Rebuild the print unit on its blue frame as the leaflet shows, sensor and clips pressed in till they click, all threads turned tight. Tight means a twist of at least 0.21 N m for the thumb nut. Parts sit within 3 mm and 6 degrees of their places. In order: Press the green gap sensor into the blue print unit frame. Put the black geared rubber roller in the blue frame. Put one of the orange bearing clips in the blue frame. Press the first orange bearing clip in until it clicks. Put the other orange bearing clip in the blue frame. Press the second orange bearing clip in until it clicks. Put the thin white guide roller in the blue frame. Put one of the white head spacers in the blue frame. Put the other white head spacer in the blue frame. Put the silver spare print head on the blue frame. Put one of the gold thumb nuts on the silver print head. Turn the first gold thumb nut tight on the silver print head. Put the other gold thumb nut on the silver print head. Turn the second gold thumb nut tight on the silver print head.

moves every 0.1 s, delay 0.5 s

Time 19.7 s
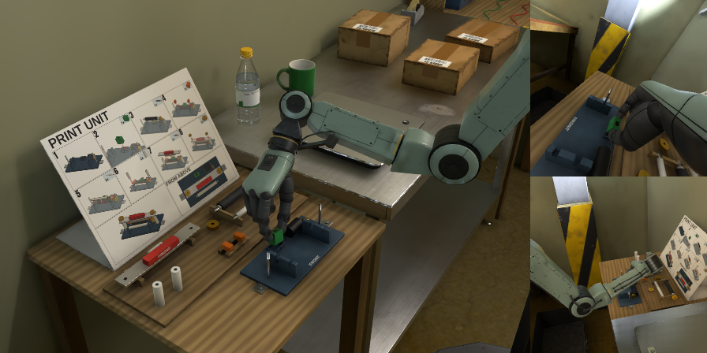C534 R502699497506596473435483426012t520536648i521579650m508555576r487552568e594662510

R500501504
R501500500505500502500t503522493r500500499
R501501497510500503500
R502503495513500503500
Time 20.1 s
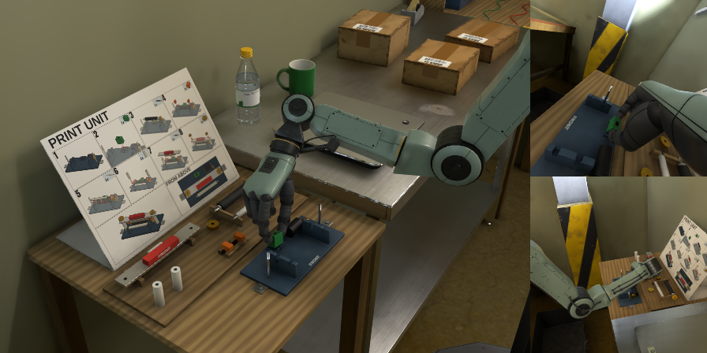C534 R502701498504596472434482427012t520536648i521579650m508555576r487552568e595662509

R502503494513500503500
R502503494512500503500
R502503495509500502500
R501502497505500501500
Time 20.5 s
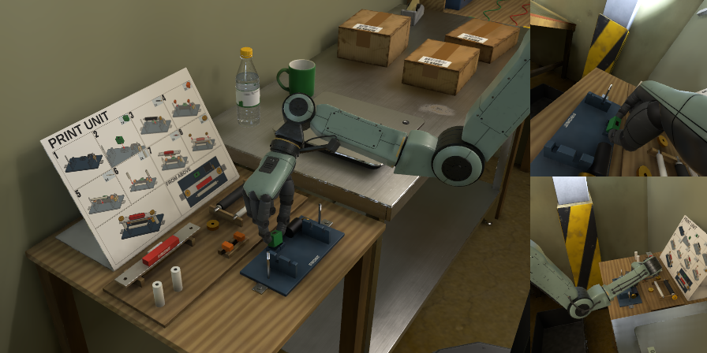C534 R501701498503597477435484426011t520537648i521579650m508555576r487552567e596662509

hold
hold
hold
hold
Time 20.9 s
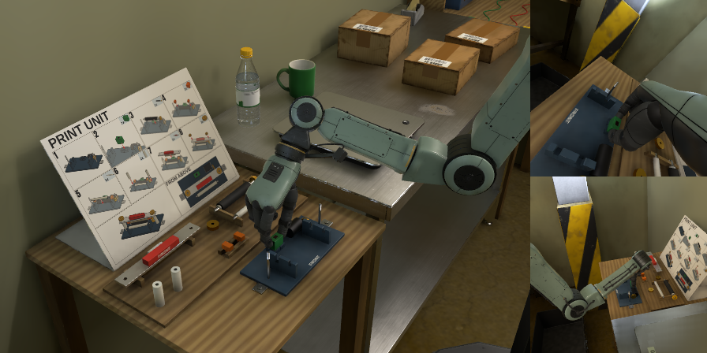C534 R502702497498600495435495424011t520536648i521579650m508555576r487552567e600665505

R500502500
R500505500
R500506500
R500507499
R500509499
R500511499
